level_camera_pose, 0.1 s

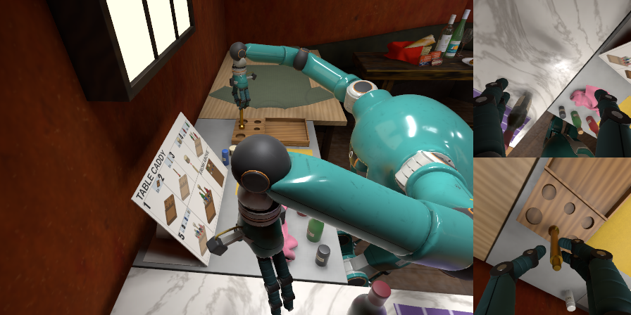R -5 564 1125, 0 100 0, 53 -1 -85, 18, tips 0 -18 145, 12 17 146, -12 17 147. L 21 444 262, 0 100 1, -44 -1 90, 126, tips 0 75 145, 12 -74 147, -12 -74 147. Base. Camera 711, -2 61 79, 100 4 0
R499641531500600500553499415018t500500500i500500500m500500500 L505611315500600501456499590126t500500500i500500500m500500500 B500500500

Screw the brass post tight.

R498641531500600499587500450018t500501500
